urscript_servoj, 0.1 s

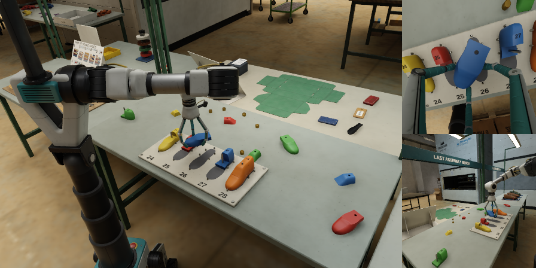R joints 61 96 -85 122 -101 67 14, 290 -412 103, 1 0 -100, -97 -25 -1, 70, tips 0 -43 199, 36 19 199, -36 20 199. Torso joints 492. Base. Camera -852 -715 954, 80 19 -57, 16 -98 -10
servoj([1.0572, 1.6763, -1.4871, 2.1214, -1.7664, 1.1754, 0.2358])
rq_move(152)
set_thumb([0.000, -0.043, 0.199])
set_index([0.036, 0.019, 0.199])
set_middle([-0.036, 0.020, 0.199])
set_torso([0.492])
set_base([0.000, 0.000, 0.0000])

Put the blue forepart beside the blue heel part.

servoj([1.0501, 1.9266, -1.5912, 2.1215, -1.6960, 1.0382, -0.4170])
rq_move(174)
set_thumb([0.000, -0.030, 0.197])
set_index([0.025, 0.009, 0.197])
set_middle([-0.024, 0.010, 0.196])
set_torso([0.491])
